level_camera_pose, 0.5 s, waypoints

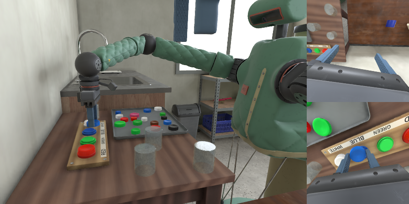R -224 243 678, 1 100 0, 10 0 -99, 47. L 46 -33 257, 0 100 0, 6 0 -100, 110. Camera 301, 0 24 97, 100 -1 0
R444561419501600500510500401047 L512492314500600500506500400110

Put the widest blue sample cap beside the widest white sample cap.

R441563416500600500513500401042
